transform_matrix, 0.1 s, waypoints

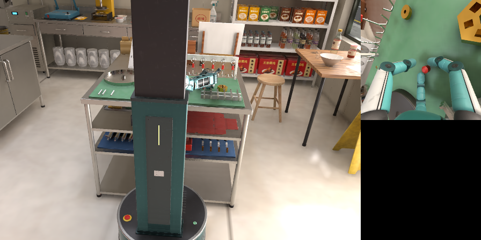R 535 -205 833, 64 10 -76, -75 -12 -65, 31, tips 0 -21 152, 22 12 151, -22 13 151. Base. Camera -1229 -133 1558, 87 4 -49, 6 -100 4
matrix: 0.161 -0.754 0.637 0.535 -0.987 -0.123 0.103 -0.205 0.001 -0.646 -0.764 0.833; gripper: 0.031; thumb: 0.000 -0.021 0.152; index: 0.022 0.012 0.151; middle: -0.022 0.013 0.151
base: 0.000 0.000 0.000

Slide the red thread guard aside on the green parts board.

matrix: 0.176 -0.754 0.633 0.535 -0.984 -0.134 0.113 -0.205 -0.001 -0.643 -0.766 0.831; gripper: 0.046; thumb: 0.000 -0.023 0.151; index: 0.030 0.017 0.152; middle: -0.032 0.018 0.153
